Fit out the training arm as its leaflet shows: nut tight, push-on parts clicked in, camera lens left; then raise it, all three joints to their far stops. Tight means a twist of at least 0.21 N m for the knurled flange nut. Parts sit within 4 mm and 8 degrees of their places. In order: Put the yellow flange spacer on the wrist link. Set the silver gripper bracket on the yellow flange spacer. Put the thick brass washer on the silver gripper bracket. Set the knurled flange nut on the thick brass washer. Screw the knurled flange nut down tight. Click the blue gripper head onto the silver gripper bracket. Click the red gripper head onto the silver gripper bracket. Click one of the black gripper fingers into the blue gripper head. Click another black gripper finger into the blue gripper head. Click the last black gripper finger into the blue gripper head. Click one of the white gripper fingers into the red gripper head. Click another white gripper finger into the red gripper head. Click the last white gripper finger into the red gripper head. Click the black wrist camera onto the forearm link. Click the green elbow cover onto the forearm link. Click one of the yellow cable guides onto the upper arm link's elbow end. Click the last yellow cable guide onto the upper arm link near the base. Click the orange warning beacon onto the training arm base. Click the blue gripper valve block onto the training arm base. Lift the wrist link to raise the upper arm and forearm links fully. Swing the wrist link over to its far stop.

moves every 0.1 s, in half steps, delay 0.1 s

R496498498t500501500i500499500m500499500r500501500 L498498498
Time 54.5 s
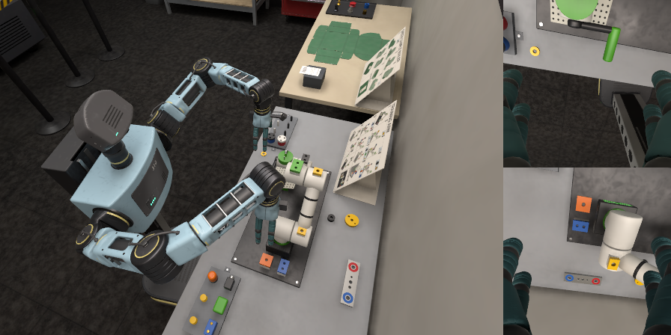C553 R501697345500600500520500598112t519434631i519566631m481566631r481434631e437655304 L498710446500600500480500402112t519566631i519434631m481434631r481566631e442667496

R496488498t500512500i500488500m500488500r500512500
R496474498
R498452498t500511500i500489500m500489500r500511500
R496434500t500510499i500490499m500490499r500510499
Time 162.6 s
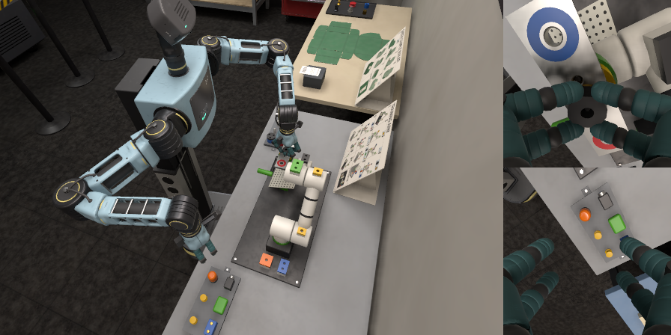C553 R449706330500600500562500421058t518463631i519537631m481537631r481463631e374658345 L522736445500600500568500427005t519510608i519490608m481490608r481510608e514665520

L496496502500606498500r500494496
L496496502500630498500i500508495m500507496
L496496502500638500500
L496496502500640500500
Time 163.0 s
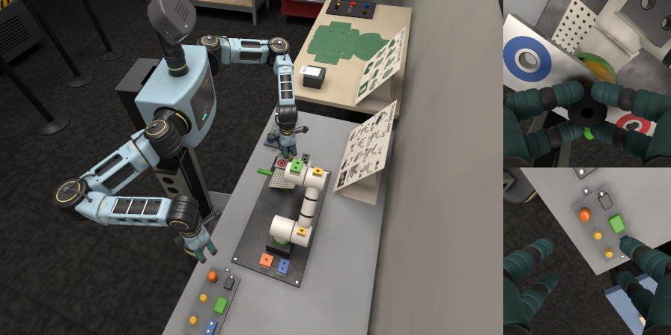C553 R450706330500600500562500421058t518463631i519537631m481537631r481463631e374658345 L522736446501600500516500401005t519511609i519490608m481490608r481510608e515663520

L496496502500640500500
L496496502500640500500
L496496502498642500500
L496496502498642500500
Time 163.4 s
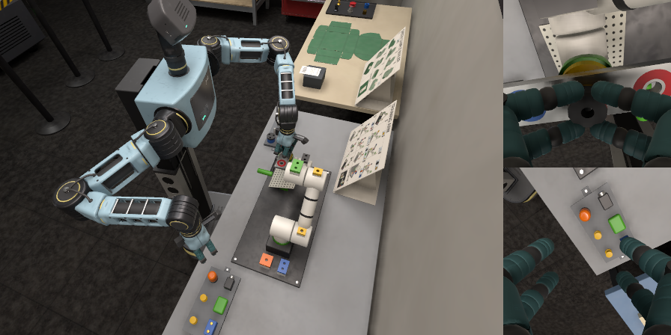C553 R450706330500600500562500421058t518463631i519537631m481537631r481463631e374658345 L522736446500600500440500420005t519511609i519490609m481490609r481510608e515662519

L496496502498642500500e502484498
L496496502500640500500
L496496502500640500500
L496496502500640500500t500495496m500507494r500494495
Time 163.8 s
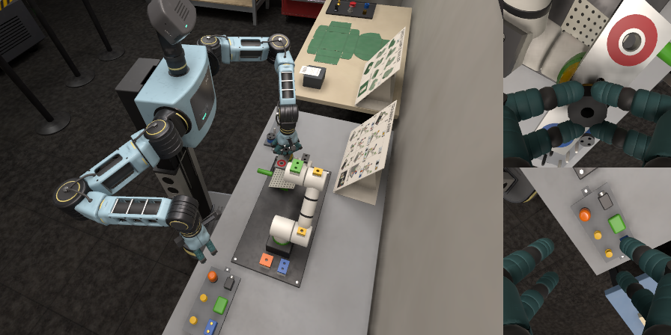C553 R450706330500600500562500421058t518463631i519537631m481537631r481463631e374657345 L522736446500600500401499489005t519510609i519490609m481491609r481510608e515660519

L496496502500642500500
L496496502500642500500
L496496502500642500500
L498498502500462500500
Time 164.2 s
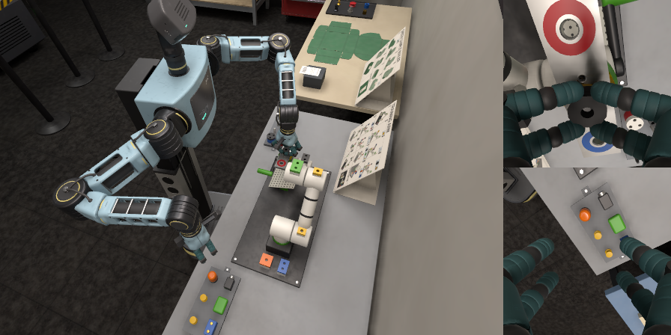C553 R450706330500600500562500421058t518463631i519537631m481537631r481463631e374657345 L522736446499600500418499557004t519510609i519490609m481491608r481510608e516658518

hold
hold
hold
hold
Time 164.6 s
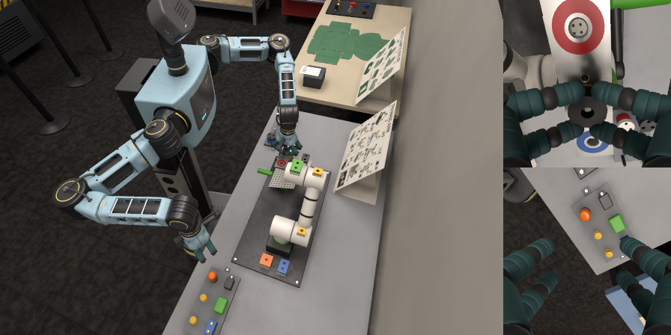C553 R449706330500600500562500421058t518463631i519537631m481537631r481463631e374657345 L522736445499600500411499545004t519511609i519491609m481490608r481510608e516659518

Lt500497498i500504497m500504497r500497498
Lt500499500i500501500m500501500r500499500
Lt500502500i500498500m500498500r500502500
Lt500504500i500496500m500496500r500504500
Lt500509500i500489500m500490500r500510501
Lt500512500i500486500m500488500r500514501
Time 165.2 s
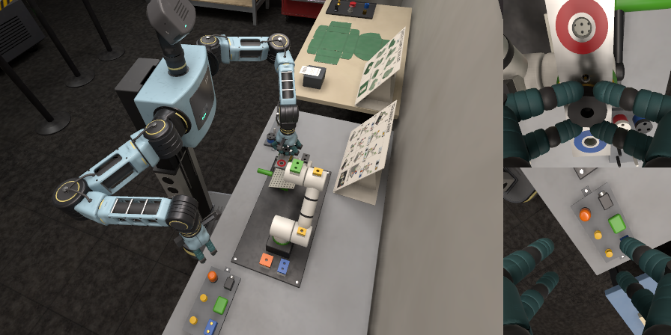C553 R449706330500600500562500421058t518463631i519537631m481537631r481463631e374657345 L522736445499600500410499543008t519513609i519489609m481488609r481511608e516659518

Lt500509500i500486500m500489500r500514501
Lt500503500i500494500m500495500r500507500
Li500499500m500499500r500501500
Li500502500m500501500r500498500
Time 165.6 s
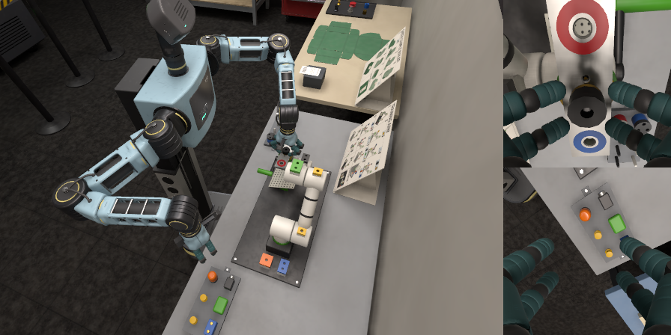C553 R449706330500600500562500421058t518463631i519537631m481537631r481463631e374657345 L522736445499600500409499542032t519523609i519475609m481477609r481525609e516659518

Li500502500
Lm500501500r500498500
Li500501500
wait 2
L498486504
L498470504
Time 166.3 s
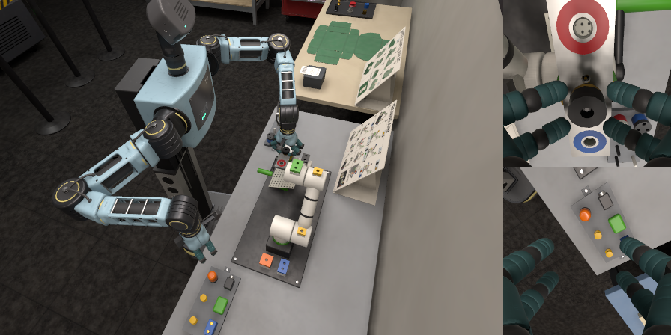C553 R449706330500600500562500421058t518463631i519537631m481537631r481463631e374657345 L522736445499600500409499542028t519522609i519478609m481478609r481522609e516659518

L498450502
L498436502
L498432502
L498438502
